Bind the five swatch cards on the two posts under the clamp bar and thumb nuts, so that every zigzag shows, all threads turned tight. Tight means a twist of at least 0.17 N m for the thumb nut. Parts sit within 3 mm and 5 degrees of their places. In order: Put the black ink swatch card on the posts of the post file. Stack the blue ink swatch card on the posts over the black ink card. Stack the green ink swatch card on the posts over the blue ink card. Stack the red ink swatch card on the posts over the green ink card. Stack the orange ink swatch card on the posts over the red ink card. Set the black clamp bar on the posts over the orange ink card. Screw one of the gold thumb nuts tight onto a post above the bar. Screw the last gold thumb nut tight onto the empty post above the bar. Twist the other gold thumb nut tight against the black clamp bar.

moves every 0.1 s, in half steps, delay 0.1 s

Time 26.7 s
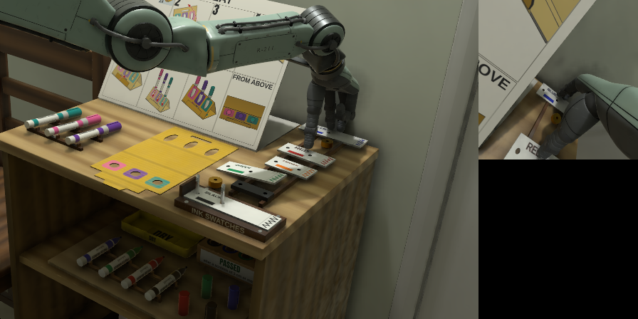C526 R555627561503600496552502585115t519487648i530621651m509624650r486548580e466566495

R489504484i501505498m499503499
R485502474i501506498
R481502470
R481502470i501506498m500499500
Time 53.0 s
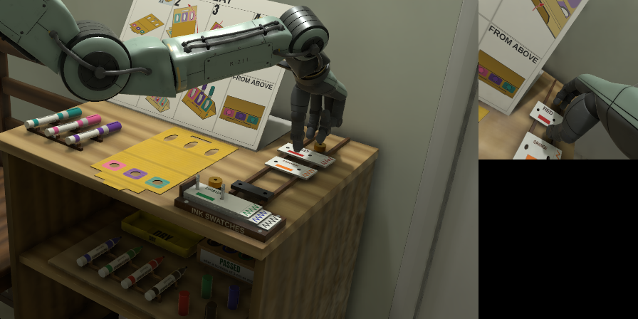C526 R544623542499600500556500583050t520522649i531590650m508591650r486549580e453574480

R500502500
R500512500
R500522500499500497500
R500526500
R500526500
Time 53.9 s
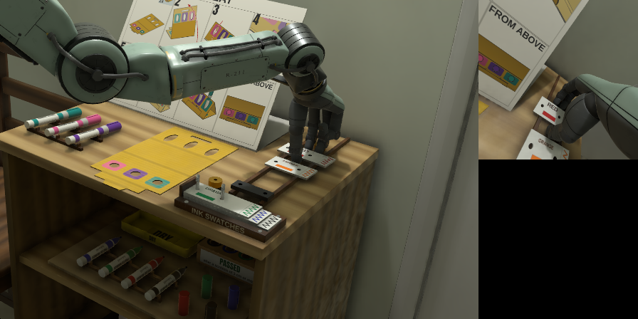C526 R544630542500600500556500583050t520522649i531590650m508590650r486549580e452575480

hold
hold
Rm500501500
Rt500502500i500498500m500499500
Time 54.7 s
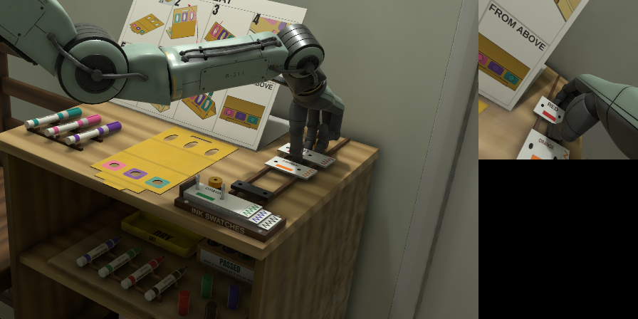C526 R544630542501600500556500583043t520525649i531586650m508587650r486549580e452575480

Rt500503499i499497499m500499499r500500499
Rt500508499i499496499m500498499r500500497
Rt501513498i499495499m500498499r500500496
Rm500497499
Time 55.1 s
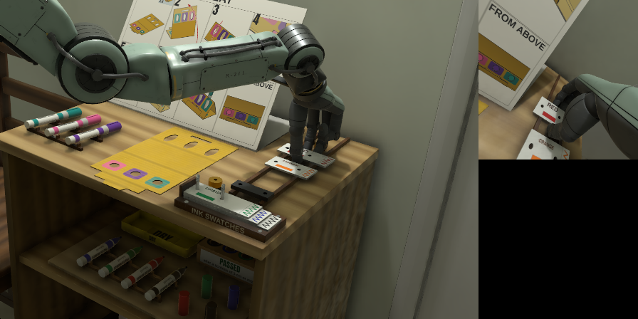C526 R544630542501600500556500583041t519525649i531584650m508585650r486549579e452575480

Ri500494499m500495499r500500497
Rr500500497
Rr500500497
Rr500501497
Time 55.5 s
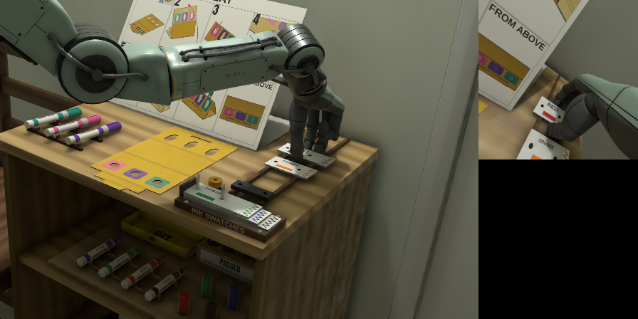C526 R544630542501600500556500583040t519526649i531584650m508585650r486549574e452575480

Rr500501497
R500492500
R500480500r500501497
R498460499
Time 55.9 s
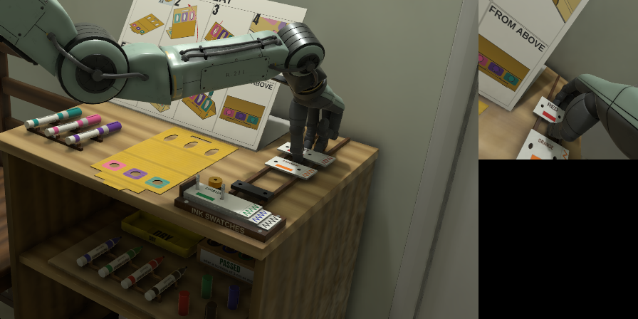C526 R544629542501600500556500583040t519526649i531584650m508585650r486550571e452575480

R496444495
R485438479t501511498r500501498
R470442458
R454456438
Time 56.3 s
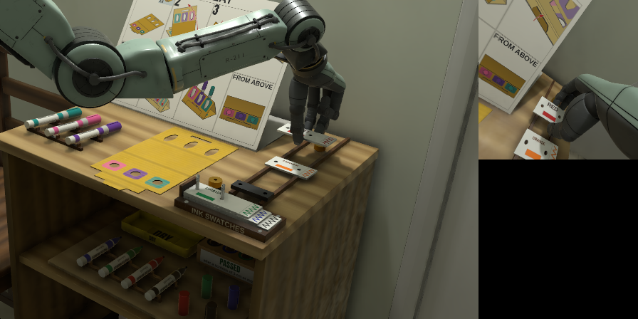C526 R542617539501600500556499583040t519526649i531584650m508585650r486551568e451576479

R442476422
R435492415501498503500
R434498412
R434502412
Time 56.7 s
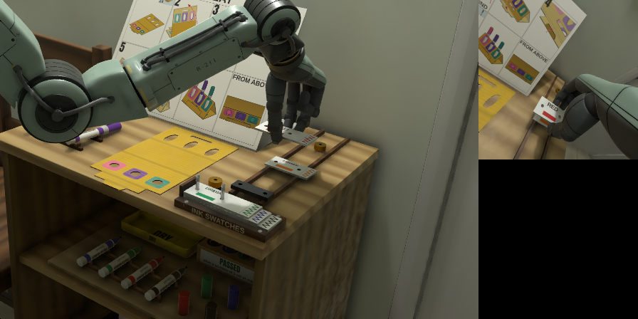C526 R529612522502600501556498583040t519526649i531584650m508585650r486551568e442587471

R434502412
R434502412
R434502412498498503500
R438504417
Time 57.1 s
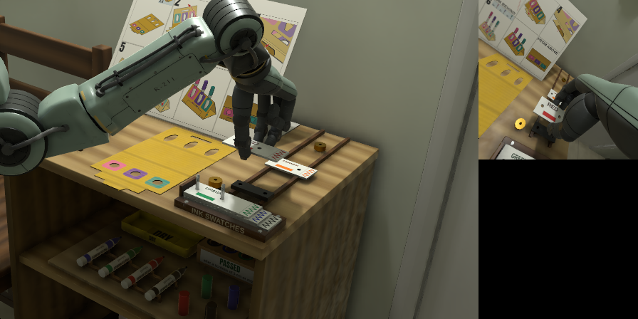C526 R515612503501600501556498583040t519526649i531584650m508585650r486551568e429596461

R446506424
R455514439
R468522457
R480524476
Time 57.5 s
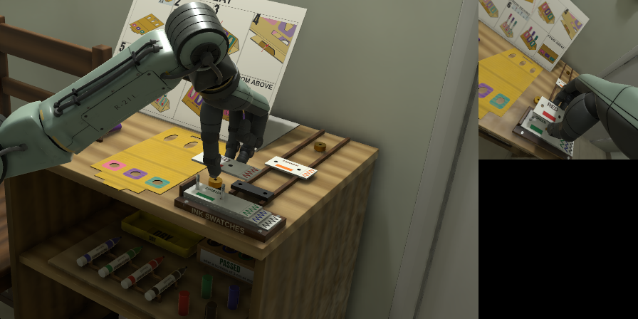C526 R504614488501600501555499583040t519526649i531584650m508585650r486551568e419601454

R492520490
R499512497
hold
hold
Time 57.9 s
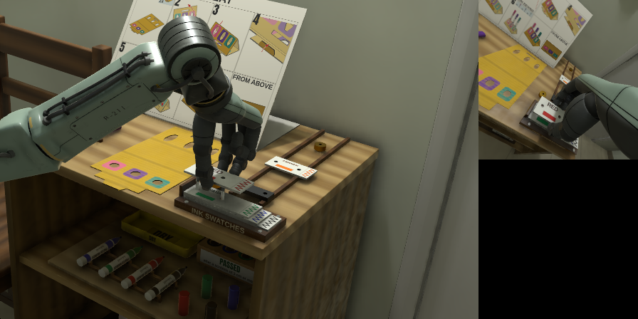C526 R502618486500600500555500583040t519526649i531584650m508585650r486551568e415602453

hold
R502504501499500497500
R502508501
R500510500499500497500
R500510500
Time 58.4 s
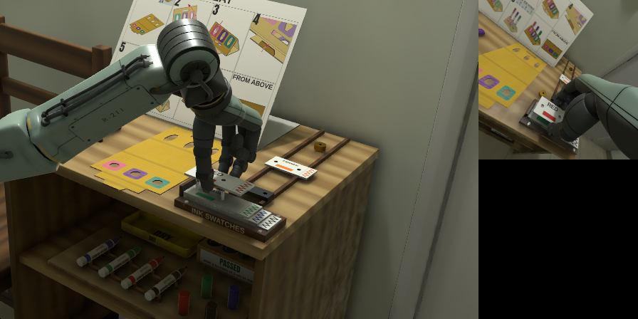C526 R503619486501600500555499584040t519526649i531584650m508585650r486551568e414602453

R500506500
Rt502511498
hold
hold
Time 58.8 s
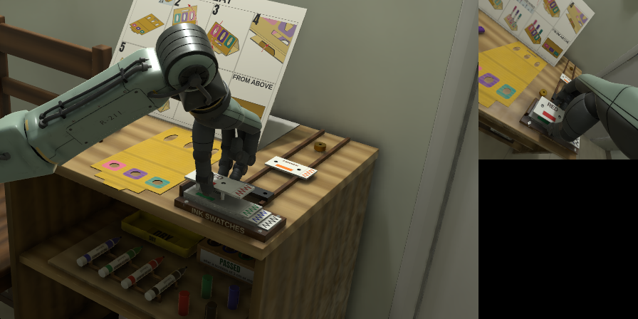C526 R503620486502600500555499584040t520526649i531585650m508585650r486551568e413603453

R500502500
R500506500
R500510500
R500510500
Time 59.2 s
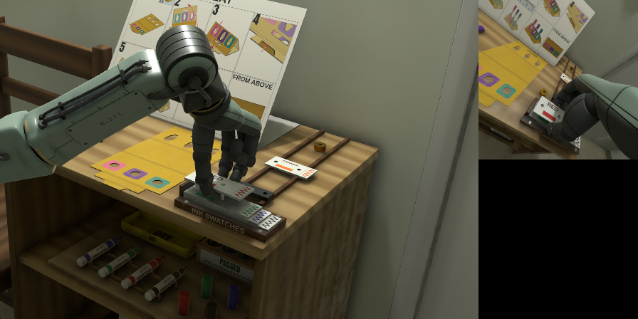C526 R503621486502600500555499584040t520526649i531585650m508585650r486551568e413603453

R500510500
R500508500
R500506500
hold
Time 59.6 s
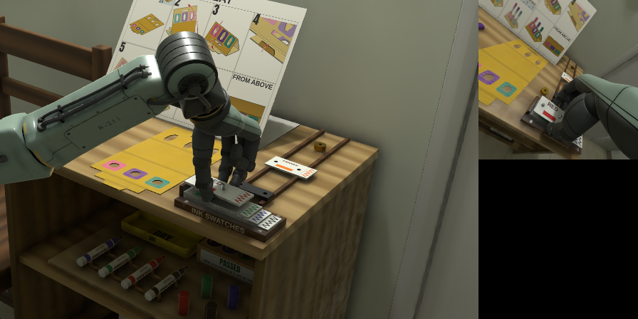C526 R503623486502600500555499584040t520526649i531585650m508585650r486551568e412603453

hold
hold
R500496500
R500494500
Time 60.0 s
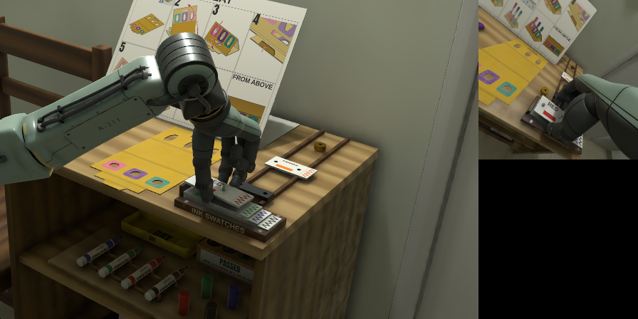C526 R503623486502600500555499584040t520526649i531585650m508585650r486551568e412603453

R500492500
R500492500
hold
hold
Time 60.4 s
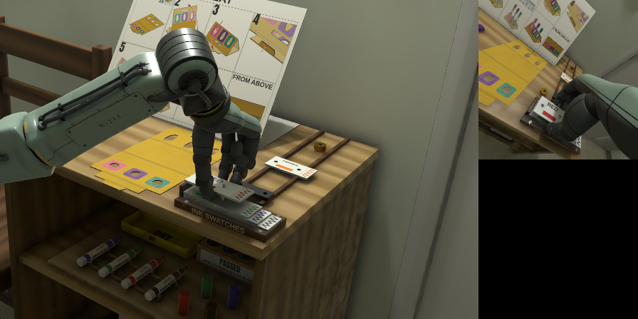C526 R503621486502600500555499583040t520526649i531585650m508585650r486551568e413603453

hold
R500502500500498500500
R500504500
R500506500
R498508499
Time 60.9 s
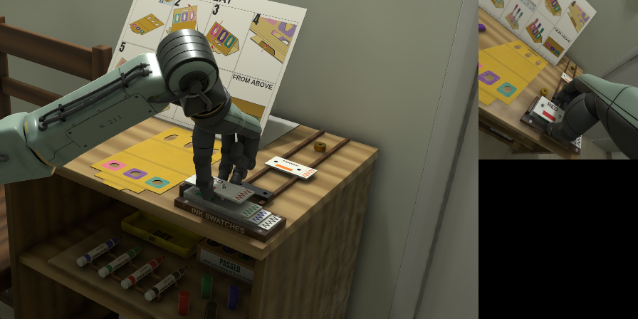C526 R503622486502600500554499584040t520526649i531585650m508585650r486551568e413603453

hold
hold
hold
R500506500
R500514500
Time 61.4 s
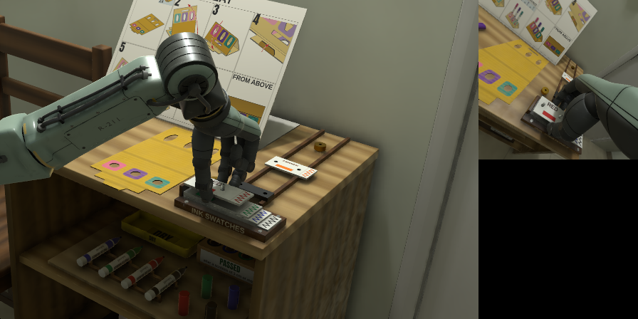C526 R503623485502600500554499584040t520526649i531585650m508585650r486551568e412603453

R500514500500498500500
R500512500
hold
hold
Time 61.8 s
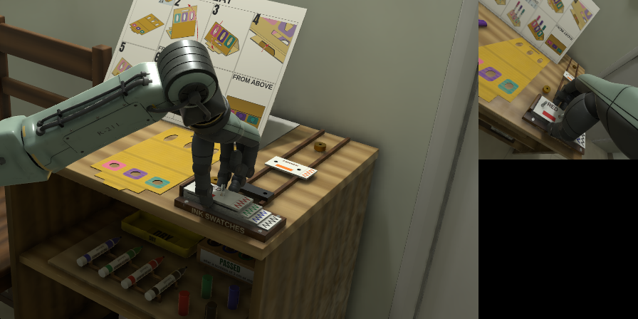C526 R503626486502600500554499584040t520526649i531585650m508585650r486551568e411603453

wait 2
Rt500505499i499497499m500497499
Rt500501500i500500501m500499500
Rt500499500i500501500m500501500
hold
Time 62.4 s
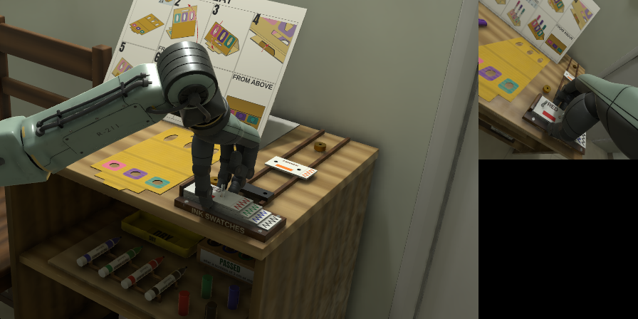C526 R503626485502600500554499584041t520526649i531585650m508585650r486551568e411603453

Rt500499500i500501500m500501500
Rt500499500i500501500m500502500
Rt500495500i500505500m500505500r500500501
Rt500496500m500504500r500498505
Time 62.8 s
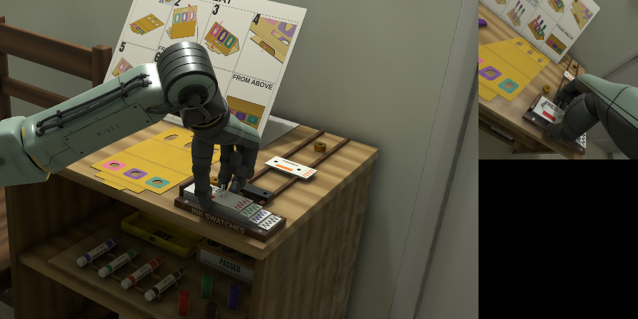C526 R503626485502600500554499584044t520524649i531587651m508588650r486551568e411603453

Rt500498500r500499506
Rr500499506
R502492501r500499506
R502478501r500499506
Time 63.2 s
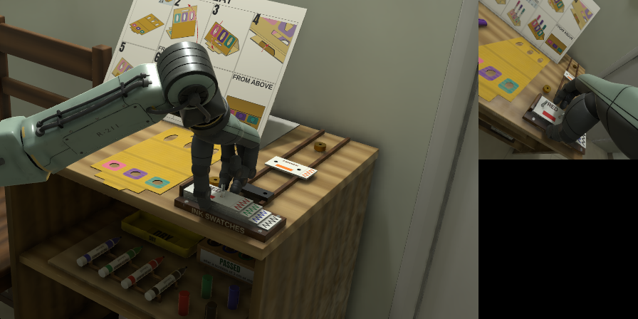C526 R503626485502600500554499584051t520521649i531591651m508591650r486550574e411603453

R504460505r500499504
R509448512r500499502
R523448531
R544462558501502503500r500500501
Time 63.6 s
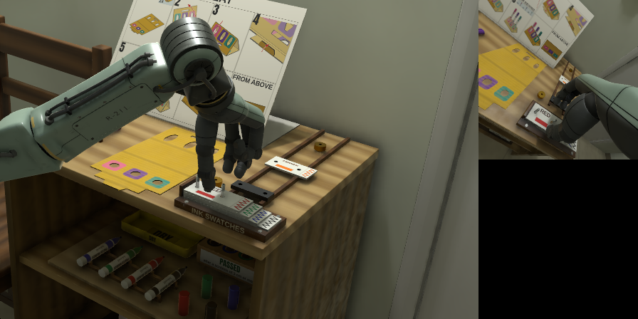C526 R504616488502600500554499584051t520521649i531591651m508591650r486548579e415602453

R562478578
R568492584
R568498584
R566500583
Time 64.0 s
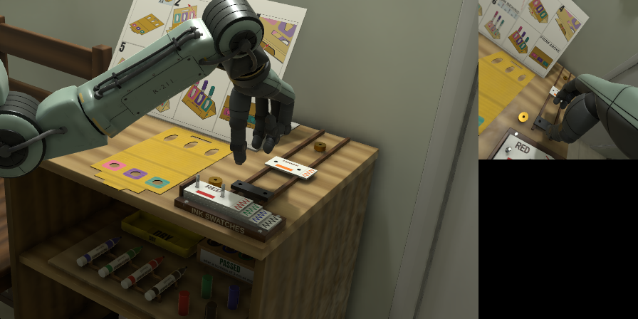C526 R518612504500600499554500584051t520521649i531591651m508591650r486549580e429596460

R564504582
R562514578501502498500
R552526565502502501500
R535538545
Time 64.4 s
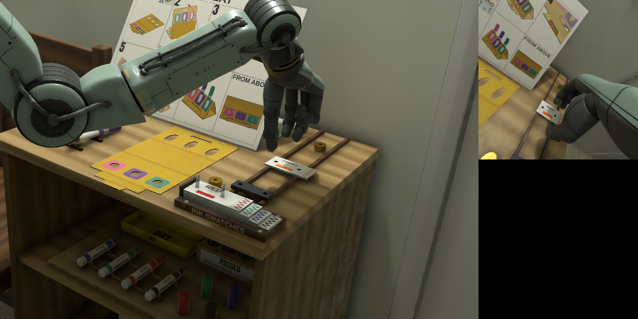C526 R531614522499600499555501584051t520521649i531591651m508591650r486549580e441587469

R520542524
R506536509
R500524500
hold
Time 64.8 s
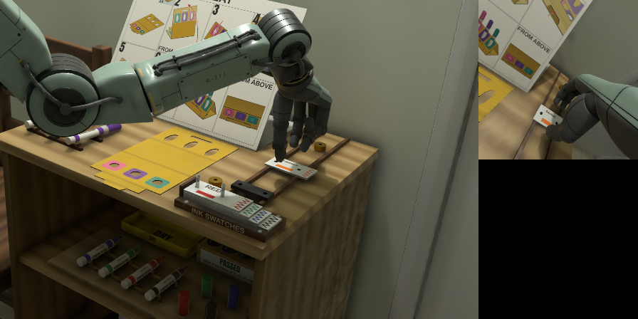C526 R535622527499600500555501584051t520521649i531591651m508591650r486549580e444584472

hold
hold
R501512498
R503524499
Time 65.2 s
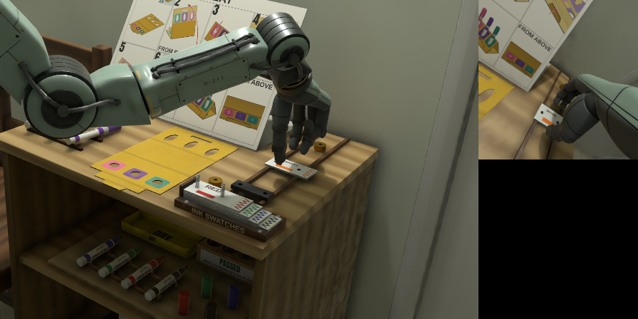C526 R535623527500600500555500584051t520521649i531591651m508591650r486549580e443585471

R503530499499500497500
R500526500
R498522499
R498514499
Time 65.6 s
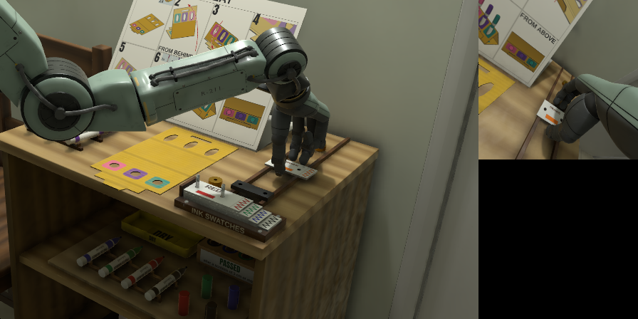C526 R535629527500600500555500584051t520521649i531591651m508591650r486549580e442586471

R500506500
hold
Ri499500500
Rt499500500i499500499
Rt499502500i499496500m500497500
Rt500505500i500494500m500494500
hold
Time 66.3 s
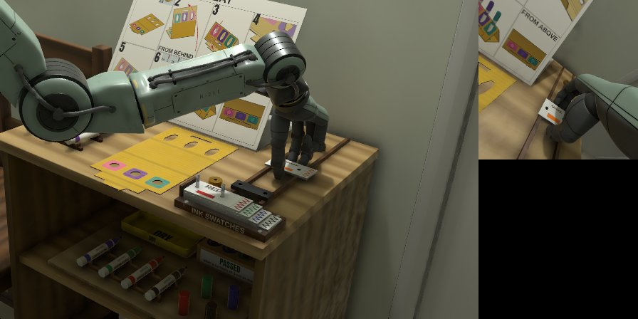C526 R535630526501600500555500584050t520521649i530590650m508591650r486549580e442586471

Rt500505500i500494500m500494500
Rt500501500i500494500m500494500
Ri500498499m500499499
Rt500506499i500498499m500498499r500500499
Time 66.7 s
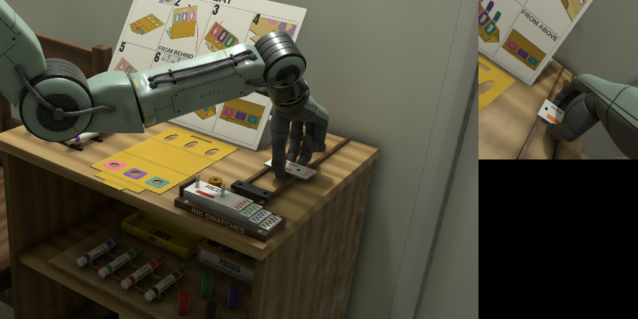C526 R535630526501600500555500584041t520524649i531584651m508584651r486549580e442586471

Rt501511498i500497499m500498498r500500496
Rt501513498i499496499m499496499
Rt501511498r500500496
Rt501511498i499494499m500494499r500500497
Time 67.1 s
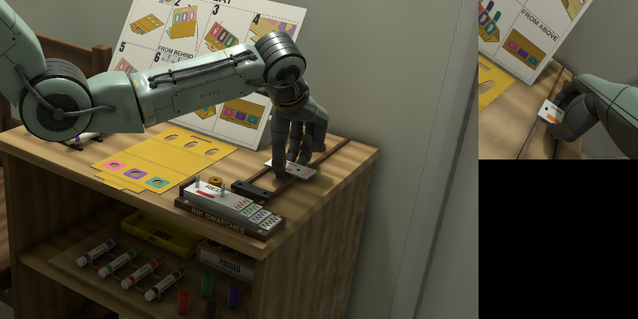C526 R535630526501600500555500584040t520525649i531584650m508584650r486549577e442586471

Rr500500497
Rr500500497
R500500500r500501497
R500490500
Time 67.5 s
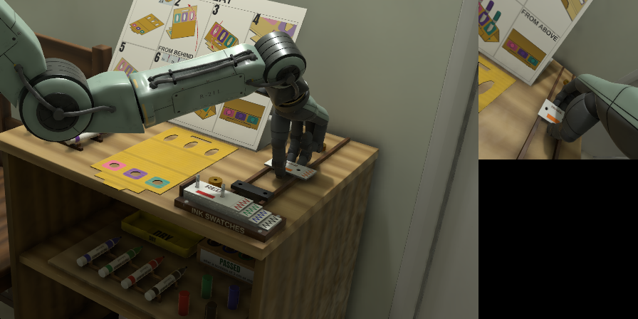C526 R535630526501600500555500584040t520525649i530584650m509584650r486549573e442586471

R500476500t500511498m499495498r500501497
R501458498
R494446494r500501497
R480438478500498500500
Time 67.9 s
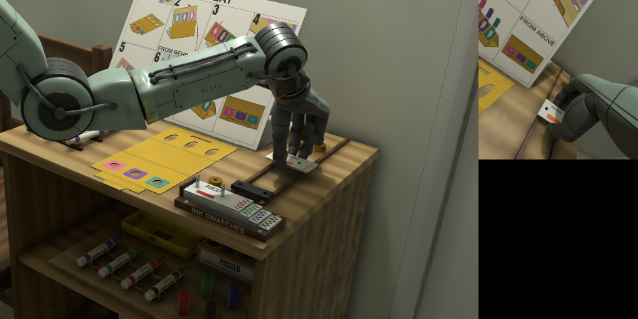C526 R535625526501600500555500584040t520525649i531584650m508584650r486550570e443586471

R465440462
R448458444
R437478430
R433494426501498503500
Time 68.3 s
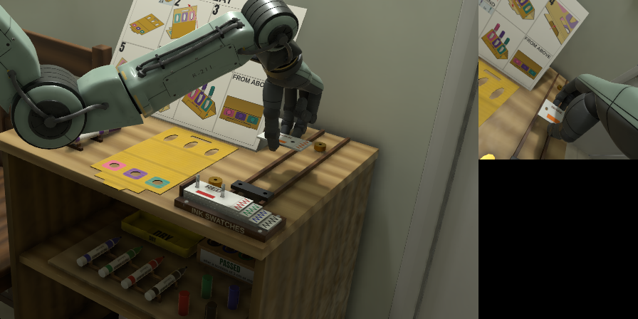C526 R528613519502600500554499584040t519525649i531584650m508584650r486551568e439589468

R433498426
R431502425498498503500
R432504427
R438506433499498502500
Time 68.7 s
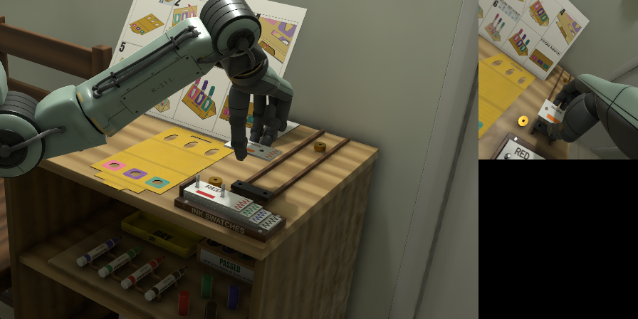C526 R513612502502600501553499585040t519525649i531584650m508584650r486551568e427597459

R445510440
R460518454
R474524470
R485522486
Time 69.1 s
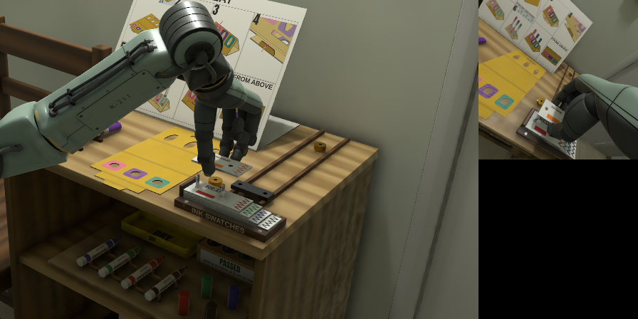C526 R502614489502600501553499585040t519525649i531584650m508584650r486551568e416602454

R495516497
R500508500
hold
hold
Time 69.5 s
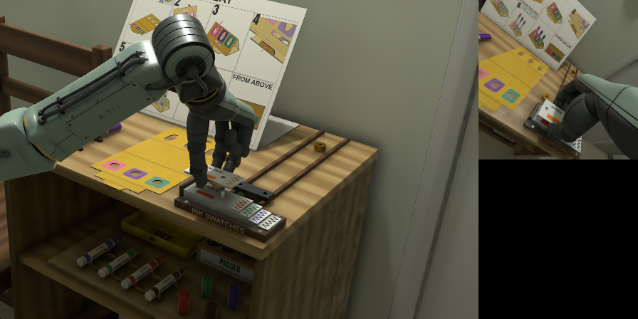C526 R500617488501600500553499585040t519525649i531584650m508584650r486551568e413603453

hold
R501500498
R504500498
R503502499
R500504500
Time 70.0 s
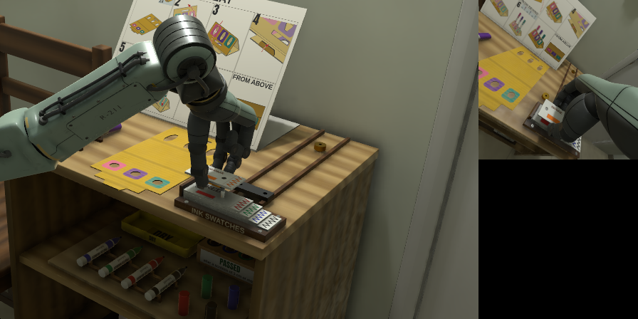C526 R500618487501600500553499585040t519525649i530584650m508584650r486551568e414603453

hold
hold
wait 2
R500502500
R500508500
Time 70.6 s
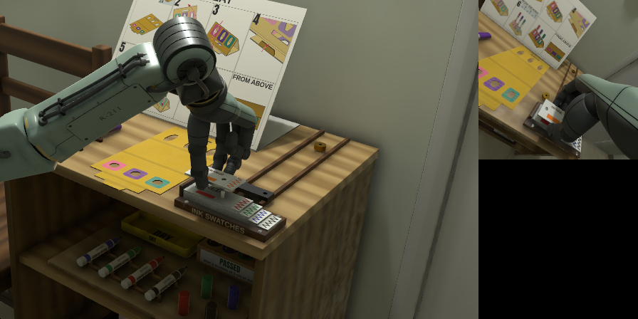C526 R500618487501600500553499585040t519525649i531584650m508584650r486551568e413603453

R500510500
R500506500
R500502500
hold
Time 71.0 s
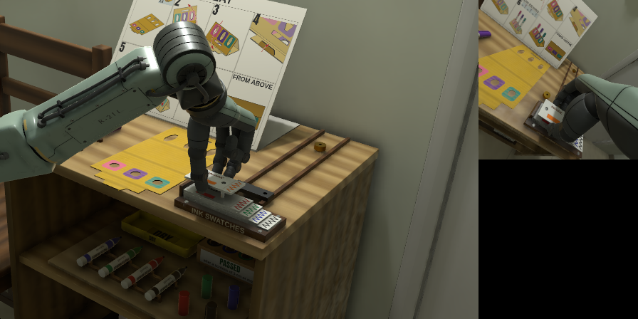C526 R500620487501600500553499585040t519525649i530584650m508584650r486551568e413603453

hold
R500502500
R500506500
R497510501
R497512501
R500512500
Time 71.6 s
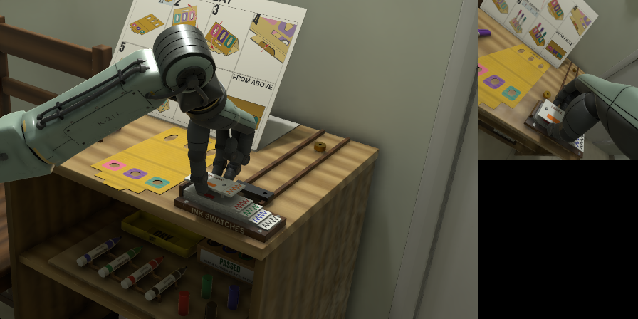C526 R500621487501600500553499585040t519525649i531584650m508584650r486551568e412603453

R500508500
R500504500
hold
hold
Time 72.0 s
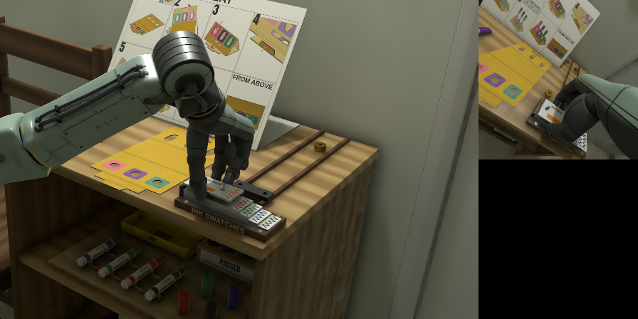C526 R500623487501600500553500585040t519525649i531584650m508584650r486551568e411603453

R500504500
R500508500
R500508500
R500506500
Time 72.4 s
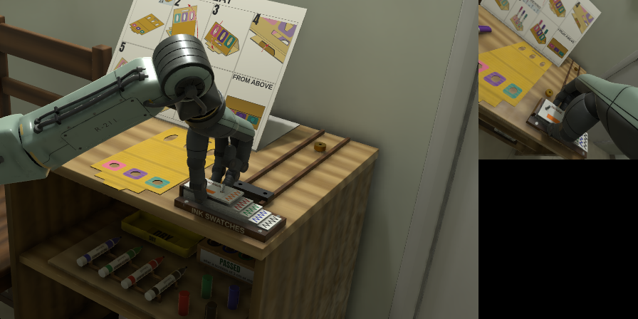C526 R500624487501600500553499585040t519525649i531584650m508584650r486551568e411603453

R500504500500502500500
hold
hold
Rt501508499i500496499m500496499r500501500
Rt500503500i500499500m500499500
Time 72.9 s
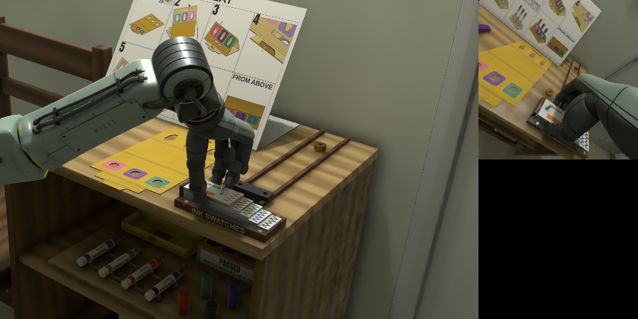C526 R500625487501600500553500585039t519525649i530584650m508584650r486551568e410604453

Rt500499500i500501500m500501500r500499500
Rr500499500
Rt500499500i500501500m500501500
Ri500501500m500501500
Rt500497500i500503500m500503500
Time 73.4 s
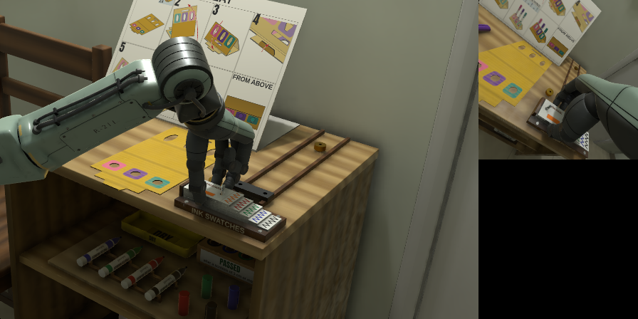C526 R500625487501600500553500585043t519523649i531585650m508585650r486550568e410604453

hold
Rt500498500i500503500m500503500r500500502
Rt500501500i500502500r500499506
R500498500r500499506
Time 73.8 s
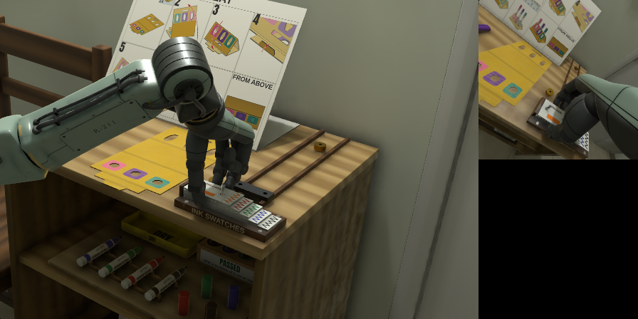C526 R500625487501600500553500585048t519521649i531588650m508588650r486550568e410604453

R500488500r500499507
R502474501r500499506
R505458503r500499505
R512450507
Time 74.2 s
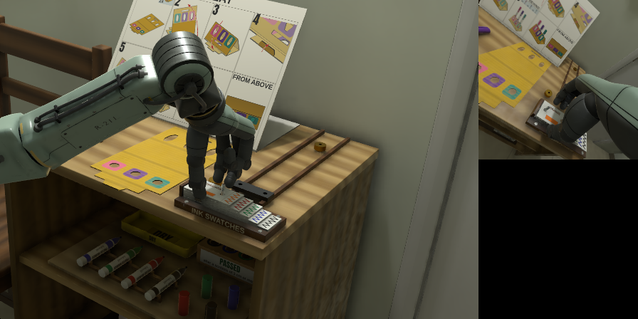C526 R500622487501600500554499584048t519522649i531589650m508589650r486549577e411603453

R534456521
R558470536499500502500r500500501
R567492544
R564514542
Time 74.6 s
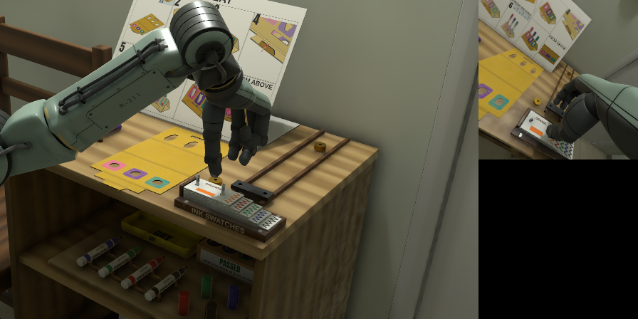C526 R507613492500600500554500584048t519522649i531589650m508589650r486548579e422599455

R543530529
R524538515
R510536506
R503528502
